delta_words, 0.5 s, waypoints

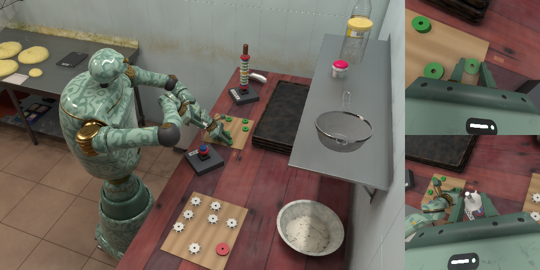R -47 1051 1280, 71 70 9, 12 0 -99, 37. L 94 1291 1412, 69 71 -14, -20 0 -98, 34. Base. Camera 2120, -3 66 75, 100 4 0

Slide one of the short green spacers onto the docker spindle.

R down 104 away 1 tipaway 0 close 4 L right 0 close 3 B500500500
